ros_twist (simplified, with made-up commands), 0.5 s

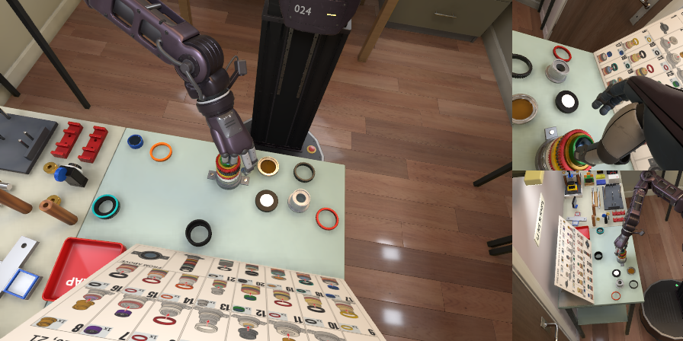R 431 -112 126, 0 0 -100, 71 71 0, 51, tips 12 7 105, 20 71 105, 5 71 106, -8 34 53, -18 33 47. Base. Camera 712 -69 621, -46 0 -89, -16 98 8

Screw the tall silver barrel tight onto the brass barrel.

twist: {linear: {x: 0.038, y: 0.203, z: -0.058}, angular: {x: 0.00, y: 0.00, z: 0.00}}
gripper: {position: 0.051}
thumb: {thumb_x: 0.000, thumb_y: 0.000, thumb_z: 0.000}
index: {index_x: 0.000, index_y: 0.000, index_z: 0.000}
middle: {middle_x: 0.000, middle_y: 0.000, middle_z: 0.000}
ring: {ring_x: 0.000, ring_y: -0.001, ring_z: 0.002}
little: {little_x: -0.001, little_y: -0.001, little_z: 0.005}
cmd_vel: {linear: {x: 0.000, y: 0.000}, angular: {z: 0.000}}
